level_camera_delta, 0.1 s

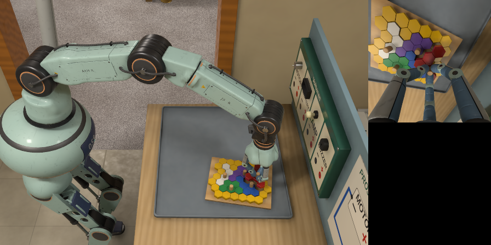R 222 1013 747, 1 100 1, 96 -1 -28, 6, tips 0 -10 147, 10 6 147, -11 6 147. Base. Camera 1898, 0 72 69, 100 1 0

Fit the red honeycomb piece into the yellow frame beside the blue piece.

R500506500500500500494t500510495i488494494m513493493
